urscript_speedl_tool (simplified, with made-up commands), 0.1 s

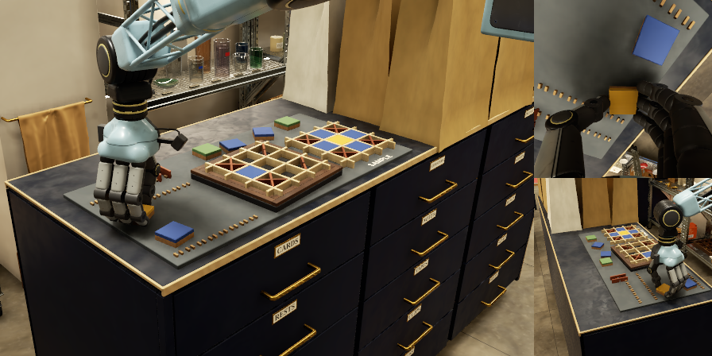R -232 535 1007, -1 100 -3, -29 -3 -96, 43, tips 0 -33 175, 30 31 178, 0 33 178, -30 31 178. Base. Camera 574, 1 42 91, 100 -2 0

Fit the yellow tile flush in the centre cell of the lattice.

speedl(in_tool([0.037, -0.054, -0.116, 0.00, 0.00, 0.04]), a=5)
rq_move(207)
set_thumb([0.000, 0.000, 0.000])
set_index([0.000, 0.000, 0.000])
set_middle([0.000, 0.000, 0.000])
set_ring([0.000, 0.000, 0.000])
set_base([0.000, 0.000, 0.00])
